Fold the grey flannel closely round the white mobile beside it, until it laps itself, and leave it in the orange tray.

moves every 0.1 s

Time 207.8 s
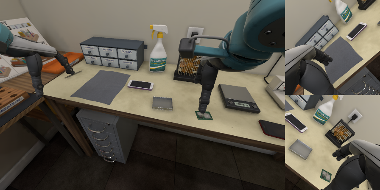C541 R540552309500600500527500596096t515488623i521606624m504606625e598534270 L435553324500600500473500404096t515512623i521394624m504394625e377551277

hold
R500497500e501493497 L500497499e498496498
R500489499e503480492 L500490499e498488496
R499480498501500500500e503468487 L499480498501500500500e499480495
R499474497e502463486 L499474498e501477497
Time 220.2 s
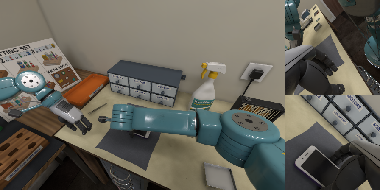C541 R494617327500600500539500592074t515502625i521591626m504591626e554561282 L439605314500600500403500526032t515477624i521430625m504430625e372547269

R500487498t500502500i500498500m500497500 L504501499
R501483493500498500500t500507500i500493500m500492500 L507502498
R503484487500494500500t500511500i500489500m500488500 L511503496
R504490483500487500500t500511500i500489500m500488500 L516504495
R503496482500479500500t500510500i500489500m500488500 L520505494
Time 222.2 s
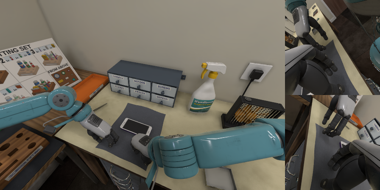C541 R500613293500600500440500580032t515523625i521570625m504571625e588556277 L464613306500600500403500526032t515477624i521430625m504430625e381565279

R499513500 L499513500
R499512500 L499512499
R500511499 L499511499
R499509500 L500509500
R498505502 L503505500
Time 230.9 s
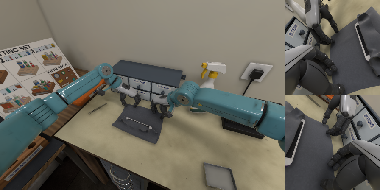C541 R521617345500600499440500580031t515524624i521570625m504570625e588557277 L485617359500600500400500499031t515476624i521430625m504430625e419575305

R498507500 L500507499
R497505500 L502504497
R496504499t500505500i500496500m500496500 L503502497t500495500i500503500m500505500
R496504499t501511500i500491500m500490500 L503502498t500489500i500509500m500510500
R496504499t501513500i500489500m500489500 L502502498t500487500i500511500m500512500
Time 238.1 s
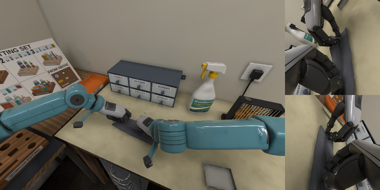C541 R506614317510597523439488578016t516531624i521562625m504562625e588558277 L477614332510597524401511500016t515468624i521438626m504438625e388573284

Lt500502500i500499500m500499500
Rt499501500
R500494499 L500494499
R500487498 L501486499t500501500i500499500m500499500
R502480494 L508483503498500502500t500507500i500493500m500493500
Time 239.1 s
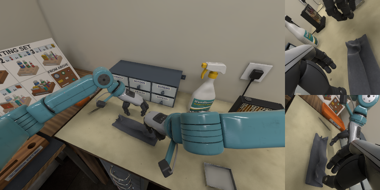C541 R513594303506599516439491579016t515531624i521563625m504563625e597546273 L494609338502600504400502499049t515485624i521421625m504421625e409577300

R524462461492501503500 L513516498494500502500
R524462461492500503500 L499515486
R523463462492500503500 L491511476
R522464463492500502500 L488505472
R518471472493500501500 L487501470
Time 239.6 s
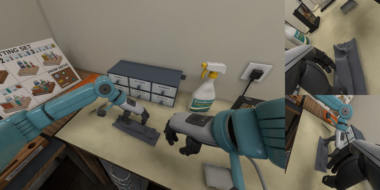C541 R525575283501600503440498580016t515531624i521563625m504563625e612534261 L493614329501600500400501499050t515486624i521421625m504421625e408579298

R510483484495500501500 L487500470
R503493495 L491500479
L496500491
hold
hold
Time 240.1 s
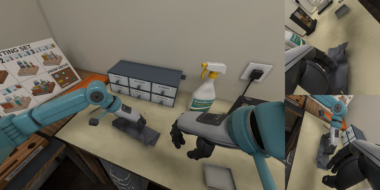C541 R526572281500600500440500580016t515531624i521563625m504563625e614531258 L490614321501600500400501499050t515486624i521421625m504421625e402579294

L500500500
hold
L498500496
L495500490
L492497484
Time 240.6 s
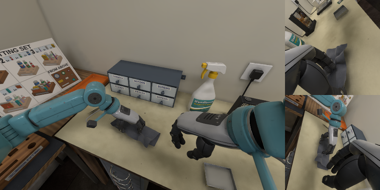C541 R526572281500600500440500580016t515531624i521563625m504563625e614531258 L488614319501600500400501499050t515486624i521421625m504421625e400579293

L491492480
L493488485500498501500t500506500i500494500m500494500
L498485495500495501500t500512500i500489500m500489500
L502487503500488500500t500516500i500484500m500484500
L504493506500480500500t500516500i500487500m500484500
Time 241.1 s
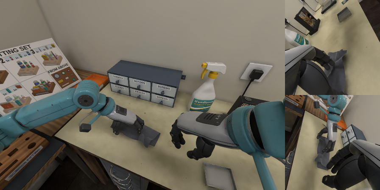C541 R526572281500600500440500580016t515531624i521563625m504563625e614531258 L487608315500600501401500486076t515499624i521407626m504407625e396576291

L505497506500475500500i500490500
L506499508500473500500e505503503
L506500510500473500500e509506504
L507499511500473500500e513509505
L507499510500473500500
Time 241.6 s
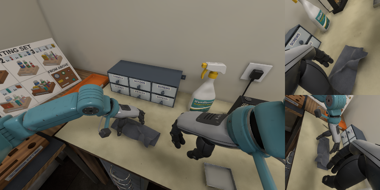C541 R526572281500600500440500580016t515531624i521563625m504563625e614531258 L490608320500600500419500442092t515507624i521400626m504400625e400579293

L507499510500473500500
L507500510500473500500
L507499510500474500500
L506499508501479500500
L504500505501485500500
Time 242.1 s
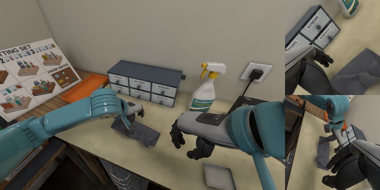C541 R526572281500600500440500580016t515531624i521563625m504563625e614531258 L493607324500600500451500413092t515507624i521400626m504400625e412585296

L502500503500491500500
hold
hold
hold
L500508500500501501500
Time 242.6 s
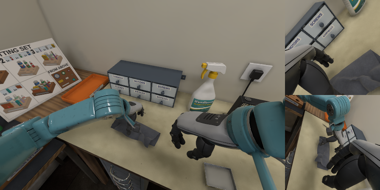C541 R526572281500600500440500580016t515531624i521563625m504563625e614531258 L493607325500600500456500410092t515507624i521400626m504400625e414586297

L500515500500502501500
L500519501500502500500
L500519500
L499517500
L500513500t500497500i500502500m500503500
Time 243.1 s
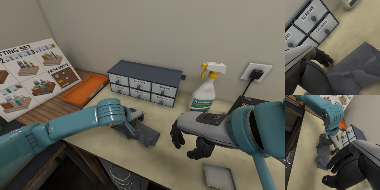C541 R526572281500600500440500580016t515531624i521563625m504563625e614531258 L493617325499600500454500411092t515507624i521400626m504400625e412589294

L500508500t500491500i500508500m500509500
L500503500500501500500t500488500i500511500m500512500
Lt500488500i500511500m500512500
Lt500488500i500511500m500512500
Lt500488500i500511500m500512500
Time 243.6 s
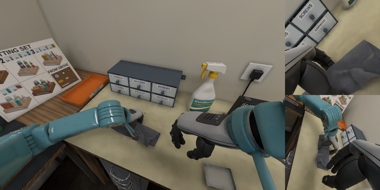C541 R526572281500600500440500580016t515531624i521563625m504563625e614531258 L493618325499600500454500411062t515492625i521415626m504415625e412589293

Lt499500500i500501500m500503500
Lt500488499i500505499m500503499
Lt501476497i500512498m500506498
Lt502468495i499518498m501510498
L500499500t502468494i499520498m501511498
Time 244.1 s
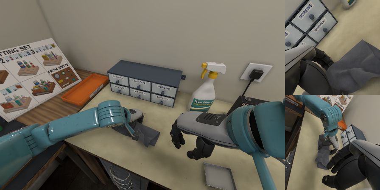C541 R526572281500600500440500580016t515531624i521563625m504563625e614531258 L493618325499600500454499411061t515491624i521415625m504415625e412589293

L501493500m500512498
L501485500
L500477500501498500500
L498473501500496500500t502468494i500521497m501513498
L490475506500494500500i500522497
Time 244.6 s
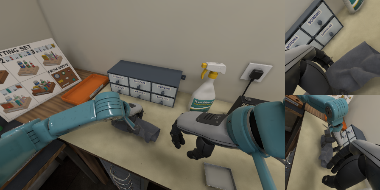C541 R526572281500600500440500580016t515531624i521563625m504563625e614531258 L493608325500600500457500410060t516490624i521415625m504415625e414587296

L481480511500492500500
L477488512500486500500t502467494e490491502
L477494512500480500500
R501500500 L470497517500477500500
L461497522500477500500
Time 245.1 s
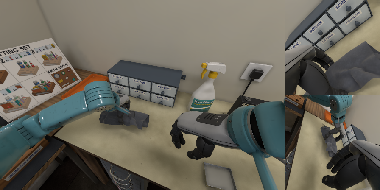C541 R526572281500600500440500580016t515531624i521563625m504563625e614531258 L479603333500600500487500401060t515490625i522415625m504415625e410583296

L455497524500477501500m500513498
L455497524501477501500
L455497524501477500500
L455497524500477500500
L456497524500476501500e488490498
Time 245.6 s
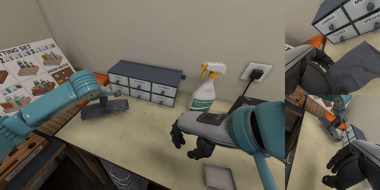C541 R527572281500600500440500580016t515531624i521563625m504563625e615531258 L455602346500600500528500404060t515490625i522415625m504415625e401580292

L458497523500476501500
L463496522501477500500
L467497521501477500500
L468498524500479501500
L467498529500480501500
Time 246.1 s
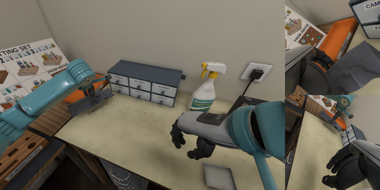C541 R526572281500600500440500580016t515531624i521563625m504563625e614531258 L436601358500600499564500424060t515490625i522415625m504415625e399577293

L466497537501482500500
L467498542501483500500
L469499545500483501500
L473500547500482501500
L476499545501483501500
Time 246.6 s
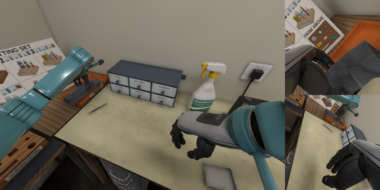C541 R526572281500600500440500580016t515531624i521563625m504563625e614531258 L420601380500600499586499449060t515490625i522415625m504415625e409572302

L478499541502484501500
L483499533502487501500
L488499524501491501500
L494499513501495501500
L498498505
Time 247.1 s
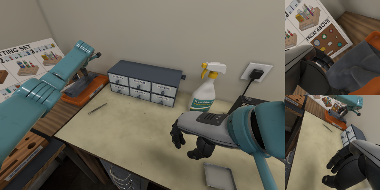C541 R526572281500600500440500580016t515531624i521563625m504563625e614531258 L413601393500600499594500465060t515490625i522415625m504415625e424561312

L500499502
hold
hold
hold
hold
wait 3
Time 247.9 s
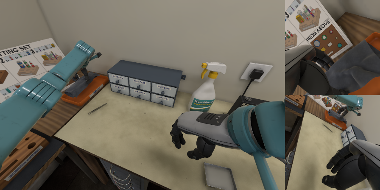C541 R526572281500600500440500580016t515531624i521563625m504563625e614531258 L413601393499600500594501465060t515490625i522415625m504415625e425561312

hold
hold
hold
hold
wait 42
L500504501
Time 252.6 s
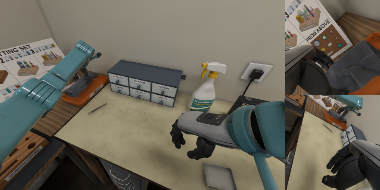C541 R526572281500600500440500580016t515531624i521563625m504563625e614531258 L413601393499600500594501465060t515490625i522415625m504415625e425561312

L501510503
L501516503
L501517503
L500517502
L500516501
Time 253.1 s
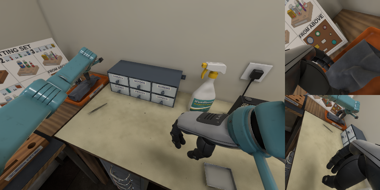C541 R526572281500600500440500580016t515531624i521563625m504563625e614531258 L413609395499600500594501465060t515490625i522415625m504415625e428562313

L500515500
L500515500
L500513500
L500511500
L500506500
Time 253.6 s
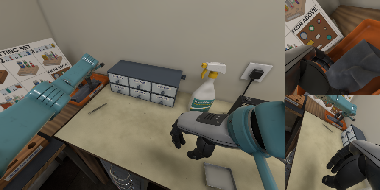C541 R526572281500600500440500580016t515531624i521563625m504563625e614531258 L413616395499600500594501465060t515490625i522415625m504415625e430564312

hold
hold
hold
L500500500t502469495i499521498
Lt501480498i499512500m500506499
Lt500498500i499499500m500497500
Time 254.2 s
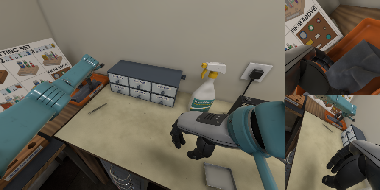C541 R526572281500600500440500580016t515531624i521563625m504563625e614531258 L413616395499600500594501465061t515491625i521415626m504415625e430564312

Lt500508500i500492500m500492500
Lt500510500i500492500m500491500
Li500493500m500494500
Lt500504500i500498500m500498500
hold
L500498500t500499500
